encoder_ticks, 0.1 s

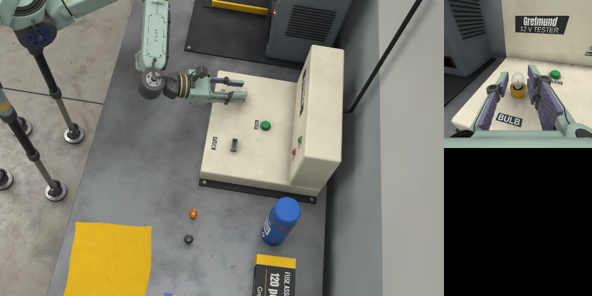R joints -39 104 95 122 157 94 -102, 837 -93 104, 95 24 -21, 25 -97 0, 36. Torso joints 577. Camera 808 -860 1230, 1 46 -89, 99 14 8
1603,3232,3123,3441,3837,3112,885,36,577

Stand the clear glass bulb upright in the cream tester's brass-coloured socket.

1602,3236,3116,3447,3831,3118,886,60,577
